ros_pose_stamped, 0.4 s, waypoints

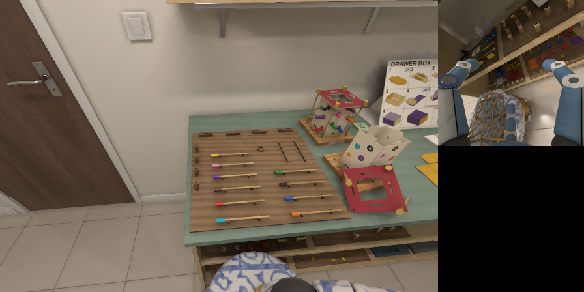R 96 -385 572, 87 21 -46, -32 -48 -82, 120, tips 0 -68 147, 59 34 147, -59 34 147. Base. Head -2 43. Camera 23 148 1345, 73 -2 -68, -3 -100 0
pose: {position: {x: 0.0965, y: -0.3852, z: 0.5721}, orientation: {x: -0.762, y: 0.384, z: -0.398, w: 0.337}}
gripper: {position: 0.1198}
thumb: {thumb_x: 0.0000, thumb_y: -0.0680, thumb_z: 0.1468}
index: {index_x: 0.0586, index_y: 0.0338, index_z: 0.1467}
middle: {middle_x: -0.0588, middle_y: 0.0342, middle_z: 0.1467}
base: {forward: 0.0000, left: 0.0000, turn_left: 0.000}
head: {pan: -0.029, tilt: 0.754}

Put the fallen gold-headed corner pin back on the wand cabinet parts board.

pose: {position: {x: 0.0829, y: -0.3456, z: 0.5194}, orientation: {x: -0.770, y: 0.475, z: -0.314, w: 0.288}}
gripper: {position: 0.0905}
thumb: {thumb_x: 0.0000, thumb_y: -0.0581, thumb_z: 0.1469}
index: {index_x: 0.0424, index_y: 0.0242, index_z: 0.1467}
middle: {middle_x: -0.0425, middle_y: 0.0246, middle_z: 0.1467}
base: {forward: 0.0000, left: -0.0001, turn_left: 0.000}
head: {pan: -0.030, tilt: 0.753}
